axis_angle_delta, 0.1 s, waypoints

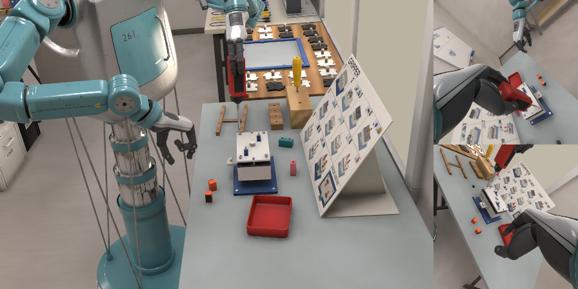R 410 -248 993, 0 0 -100, 57 82 0, 17, tips 15 24 124, 15 69 125, 7 44 74. L 409 40 1112, 1 0 -100, -56 83 -1, 37, tips 17 -21 125, 24 -74 126, 7 -71 125. Base. Camera 1039 -1012 1599, -49 71 -51, 85 52 -9

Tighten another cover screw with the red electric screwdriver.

right position: 0.1 0.0 0.0; rotation: -0.01 0.19 -0.98 0.3; gripper: 1.7; thumb: 0.0 0.0 0.0; index: 0.0 0.0 0.0; middle: 0.0 0.0 0.0
left position: -0.1 0.1 -0.3; rotation: 0.06 0.11 0.99 4.3; gripper: 2.1; thumb: 0.2 -2.3 -0.6; index: -0.1 1.4 -0.3; middle: 0.0 1.0 -0.3
base: -0.1 0.0 0.0
